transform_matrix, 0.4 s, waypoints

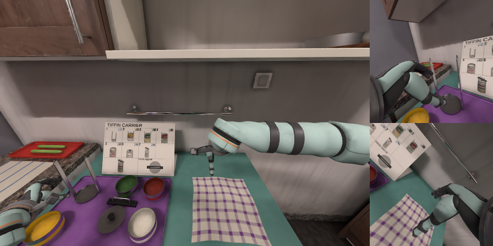R 526 -71 245, 0 0 -100, 100 0 0, 81, tips 13 -10 103, 18 89 104, 3 90 105. L 439 452 189, 69 -3 -72, -42 -83 -37, 62, tips 13 -2 105, 18 -77 106, 4 -77 105. Base. Camera 169 5 577, 90 4 -43, 4 -100 -1
right matrix: 0.000 1.000 -0.002 0.526 1.000 0.000 -0.001 -0.071 -0.001 -0.002 -1.000 0.245; gripper: 0.081; thumb: 0.013 -0.010 0.103; index: 0.018 0.089 0.104; middle: 0.003 0.090 0.105
left matrix: 0.585 -0.420 0.694 0.439 -0.561 -0.827 -0.027 0.452 0.585 -0.374 -0.720 0.189; gripper: 0.062; thumb: 0.013 -0.002 0.105; index: 0.018 -0.077 0.106; middle: 0.004 -0.077 0.105
base: 0.000 0.000 0.000

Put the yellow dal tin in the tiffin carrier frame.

right matrix: 0.000 1.000 -0.001 0.526 1.000 0.000 -0.002 -0.071 -0.002 -0.001 -1.000 0.245
left matrix: 0.524 -0.648 0.553 0.422 -0.733 -0.674 -0.095 0.466 0.434 -0.356 -0.828 0.176; gripper: 0.081; thumb: 0.013 0.022 0.097; index: 0.018 -0.100 0.098; middle: 0.004 -0.101 0.099
